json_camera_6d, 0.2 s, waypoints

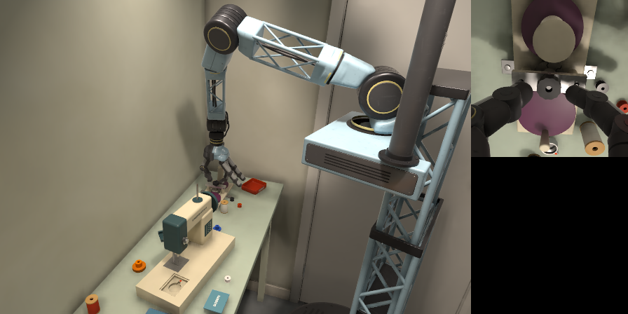R -91 100 1516, -4 91 42, 96 16 -25, 36, tips 0 -31 176, 30 122 160, 0 29 178, -30 122 160. Camera 817, 3 -91 -42
{"arm": {"position": [-0.091, 0.100, 1.516], "rotation": [0.294, -0.392, 0.872, 0.955, 0.158, -0.251], "gripper": 0.036, "thumb": [0.000, -0.031, 0.176], "index": [0.030, 0.122, 0.160], "middle": [0.000, 0.029, 0.178], "ring": [-0.030, 0.122, 0.160]}}

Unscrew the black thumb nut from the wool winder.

{"arm": {"position": [-0.092, 0.111, 1.521], "rotation": [0.306, -0.391, 0.868, 0.951, 0.165, -0.261], "gripper": 0.036, "thumb": [0.000, -0.031, 0.175], "index": [0.030, 0.126, 0.156], "middle": [0.000, 0.029, 0.178], "ring": [-0.030, 0.126, 0.156]}}
